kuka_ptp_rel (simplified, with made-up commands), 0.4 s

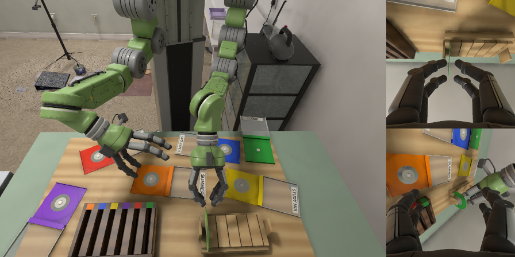R joints 38 -21 96 32 98 -134 -38, 505 -296 171, 38 62 -69, 26 64 72, 123, tips 18 -69 147, 18 70 147, -18 69 147, -18 -70 147. L joints -38 16 41 52 8 -79 -49, 650 -176 127, 67 -24 -70, 34 94 1, 14, tips 18 15 147, 18 -15 147, -18 -15 146, -18 15 147. Torso joints 648. Base. Camera 832 -314 662, -61 28 -75, 38 93 4

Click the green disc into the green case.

R: PTP_REL {A1 0.01, A2 -0.14, A3 0.10, A4 0.07, A5 0.02, A6 -0.02, A7 0.01}
R: GRIP(122.5)
L: PTP_REL {A1 0.49, A2 4.54, A3 -4.43, A4 -4.31, A5 -1.62, A6 5.29, A7 -1.04}
L: GRIP(13.9)
